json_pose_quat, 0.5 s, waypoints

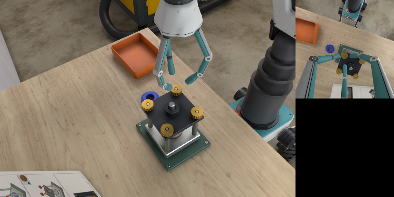R 525 56 164, 0 0 -100, 20 98 0, 38, tips 0 -25 200, 22 13 199, -22 13 200. Camera 750 373 594, -26 -56 -79, -86 51 -8
{"arm": {"position": [0.525, 0.056, 0.164], "rotation": [0.001, 0.098, 0.995, -0.001], "gripper": 0.038, "thumb": [0.000, -0.025, 0.200], "index": [0.022, 0.013, 0.199], "middle": [-0.022, 0.013, 0.200]}}

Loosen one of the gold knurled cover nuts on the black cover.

{"arm": {"position": [0.522, 0.056, 0.127], "rotation": [0.000, 0.158, 0.988, -0.001], "gripper": 0.039, "thumb": [0.000, -0.026, 0.200]}}
